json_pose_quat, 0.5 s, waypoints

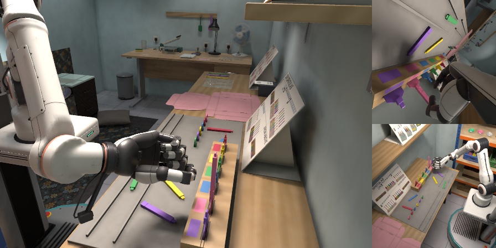R 670 -216 959, 99 9 -9, -12 93 -36, 10, tips 24 44 155, 25 89 157, 9 61 106, -14 57 94, -31 55 84. Base. Camera 743 -712 1315, -18 89 -42, 98 21 3
{"arm": {"position": [0.670, -0.216, 0.959], "rotation": [0.668, -0.168, 0.719, -0.092], "gripper": 0.010, "thumb": [0.024, 0.044, 0.155], "index": [0.025, 0.089, 0.157], "middle": [0.009, 0.061, 0.106], "ring": [-0.014, 0.057, 0.094], "little": [-0.031, 0.055, 0.084]}, "base": [0.000, 0.000, 0.000]}

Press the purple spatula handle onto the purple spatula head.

{"arm": {"position": [0.657, -0.215, 0.952], "rotation": [0.585, -0.425, 0.664, -0.189], "thumb": [0.024, 0.043, 0.155], "middle": [0.009, 0.061, 0.105], "little": [-0.030, 0.055, 0.084]}}
